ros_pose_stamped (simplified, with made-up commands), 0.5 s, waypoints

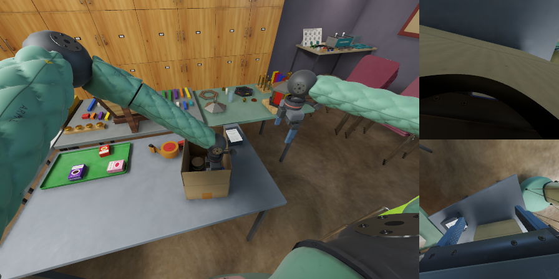R 540 -490 313, 0 0 -100, -96 27 0, 110. L 570 -196 89, 0 1 -100, -96 27 0, 59. Base. Camera 141 -34 749, 70 -22 -68, -31 -95 0
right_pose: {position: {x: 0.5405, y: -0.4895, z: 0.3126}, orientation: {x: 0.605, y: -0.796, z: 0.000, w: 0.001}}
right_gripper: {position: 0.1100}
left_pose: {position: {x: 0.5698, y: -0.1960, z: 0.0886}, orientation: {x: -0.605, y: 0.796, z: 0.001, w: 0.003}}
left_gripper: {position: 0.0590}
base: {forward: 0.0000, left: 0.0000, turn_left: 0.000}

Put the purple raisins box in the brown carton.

right_pose: {position: {x: 0.5408, y: -0.4895, z: 0.3126}, orientation: {x: 0.605, y: -0.796, z: 0.001, w: 0.001}}
left_pose: {position: {x: 0.5698, y: -0.1967, z: 0.0941}, orientation: {x: -0.605, y: 0.796, z: -0.003, w: 0.004}}
left_gripper: {position: 0.0740}
base: {forward: 0.0001, left: 0.0001, turn_left: 0.001}
